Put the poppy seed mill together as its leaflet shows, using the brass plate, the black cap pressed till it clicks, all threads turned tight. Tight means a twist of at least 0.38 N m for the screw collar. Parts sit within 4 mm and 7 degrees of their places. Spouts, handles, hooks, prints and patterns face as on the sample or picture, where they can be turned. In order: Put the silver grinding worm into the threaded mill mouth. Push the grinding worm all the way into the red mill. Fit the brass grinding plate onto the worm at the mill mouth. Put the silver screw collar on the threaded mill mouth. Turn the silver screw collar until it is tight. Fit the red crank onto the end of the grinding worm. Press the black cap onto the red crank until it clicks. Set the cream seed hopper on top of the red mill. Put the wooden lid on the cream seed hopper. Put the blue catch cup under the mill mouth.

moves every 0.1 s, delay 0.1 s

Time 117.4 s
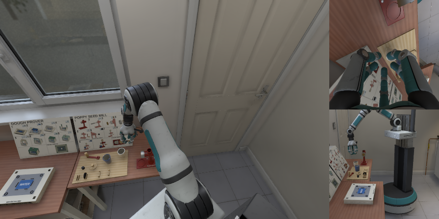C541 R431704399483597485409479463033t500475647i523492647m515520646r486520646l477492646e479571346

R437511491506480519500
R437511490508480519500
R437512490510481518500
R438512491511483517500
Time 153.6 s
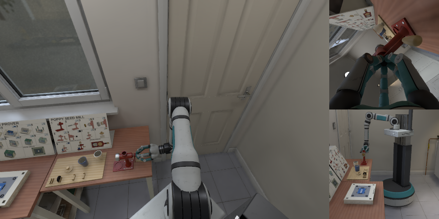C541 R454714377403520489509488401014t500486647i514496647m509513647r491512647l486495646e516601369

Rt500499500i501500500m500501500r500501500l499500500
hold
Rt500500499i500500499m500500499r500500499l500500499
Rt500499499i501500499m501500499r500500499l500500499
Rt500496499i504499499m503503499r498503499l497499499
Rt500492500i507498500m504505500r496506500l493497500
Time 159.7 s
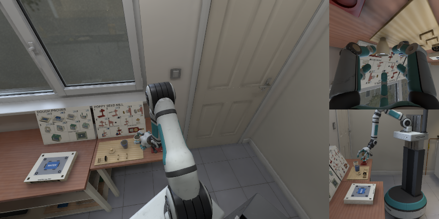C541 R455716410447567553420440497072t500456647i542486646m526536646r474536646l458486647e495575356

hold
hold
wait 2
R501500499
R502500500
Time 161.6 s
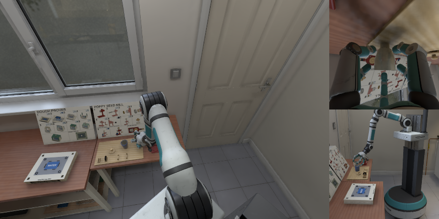C541 R446729421449567553420440498072t500456647i542486646m526536646r474536646l458486647e488589360

hold
hold
Rt500503500i498501500m499498500r501498500l503501500
Rt500507500i494502500m497495500r503495500l507502500
Rt500510500i491503500m495492500r505492500l510503500
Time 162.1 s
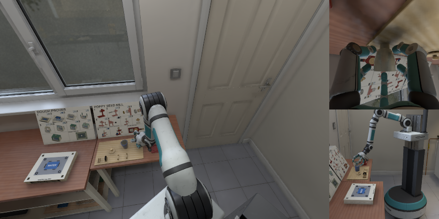C541 R445729421449567553420440498070t500457647i541487646m525535646r475535646l459486647e488589360

Rt500511500i490503500m494491500r506491500l511504500
Rt500511500i489503500m493491500r507491500l511504500
Rt500505500i494502500m497497500r503497500l505502500
Rt500503499i497501499m498497499r502498499l504501498
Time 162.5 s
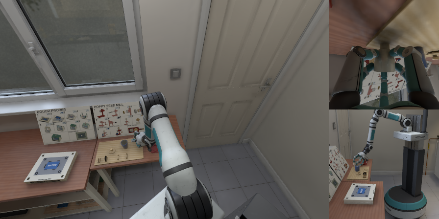C541 R445729421449567553420440498051t500468648i533490647m520529648r480527647l468490648e488589360

Rt500508496i489503495m493489494r506491495l513503494
Rt500514493i481505491m488482490r511484491l520506490
Rt500516493i479506490m486481489r513482490l522507489
Rm487481490
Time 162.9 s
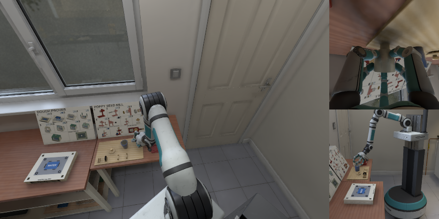C541 R445729421449567553420440498043t500470646i531492646m519528646r485520643l469491646e488589360

Rt500513494i481504492r507491495l522506490
Ri481502492m490479490r501499500
hold
hold
R501490499
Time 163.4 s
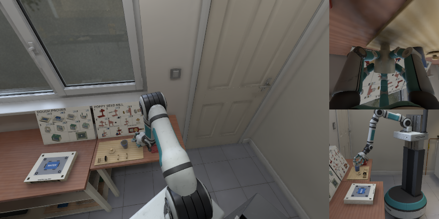C541 R445729421449567553420440498036t500471646i531493645m518529646r492511638l469491646e488589360

R501480499
R504470498500501500500
R509462497501502500500
R519454496501505500500t500512495i481501492m491478490l522506490
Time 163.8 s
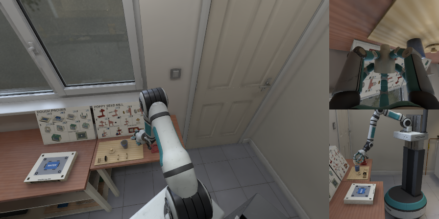C541 R446720421449567554420440499036t500471646i531493645m518529646r492511639l469491646e489583358

R529450493501508500500
R538452491501510500500
R545458489501510500500
R552468488501510500500
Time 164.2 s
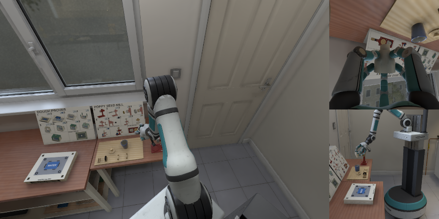C541 R460699418457566561420441508036t500470646i531492645m519529646r492512639l469492646e496564348

R557477487501510500500
R559483487501510500500
R557486487501510500500
R549488489501508499500
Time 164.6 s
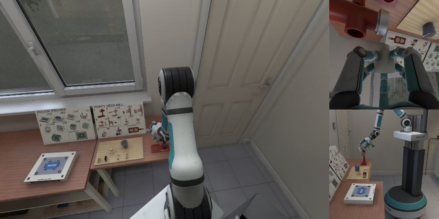C541 R484690413466566567422440519036t500470646i531492645m519529646r492512639l469492646e508553340

R539491491501507499500
R526499493
R514506496500503500500
R505506499
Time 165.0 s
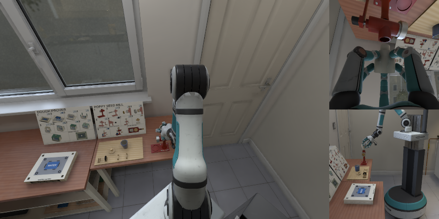C541 R499689409472565571424440525036t500470646i531492645m519529646r492512639l469492646e517550338

R501502500
hold
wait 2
R501500499
R500502499
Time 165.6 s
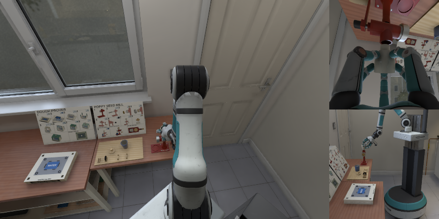C541 R500689409473565571424441526036t500470646i531492645m519529646r492512639l469492646e517550338

R500504498501500501500
R500505498501500502500t500512495i481501492m489478489
R500505498
R500505499
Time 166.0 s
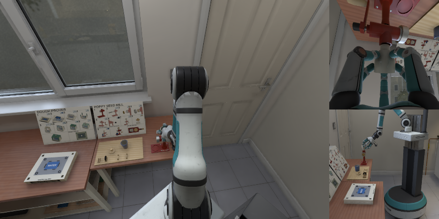C541 R500691409472564571425439525036t500470646i531492646m519529646r492512639l469492646e517552341

R500505499
R501505499
R501505499
R500505499
